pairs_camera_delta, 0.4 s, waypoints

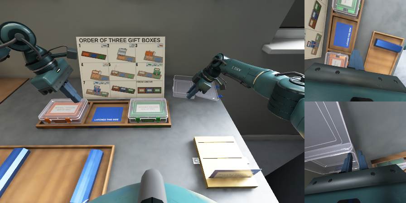R 191 -36 701, -45 60 66, -17 67 -72, 18. L -257 -10 460, 29 68 67, 1 70 -71, 0. Base. Head 0 43. Camera 478, 0 -73 -68

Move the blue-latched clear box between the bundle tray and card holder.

R: position x=+0 y=+0 z=+0 grip=-18 | base forward=+0 left=+0 turn_left=+0.0
